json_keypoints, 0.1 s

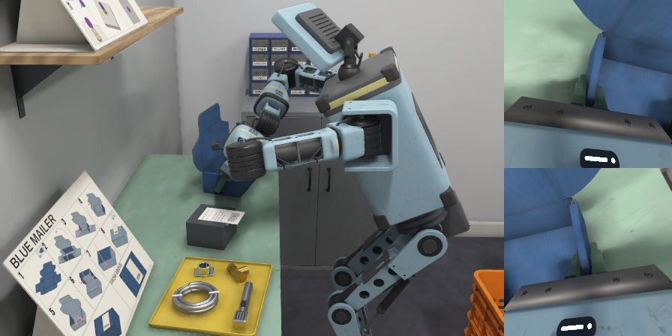R 499 -107 21, 50 -6 -87, -11 -99 1, 12. L 522 103 25, 51 -6 -86, -11 -99 0, 9. Base. Camera 63 1674 751, 20 -91 -37, -98 -21 0
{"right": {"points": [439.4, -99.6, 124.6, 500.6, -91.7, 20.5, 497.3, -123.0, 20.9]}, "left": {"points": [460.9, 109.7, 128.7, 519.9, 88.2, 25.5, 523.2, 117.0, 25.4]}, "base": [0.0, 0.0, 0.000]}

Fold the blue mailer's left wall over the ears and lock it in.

{"right": {"points": [439.4, -101.7, 113.3, 502.6, -94.6, 10.3, 499.3, -125.8, 11.0]}, "left": {"points": [461.7, 112.5, 108.5, 522.0, 92.1, 5.9, 525.0, 118.2, 5.8]}, "base": [0.0, -0.1, 0.000]}
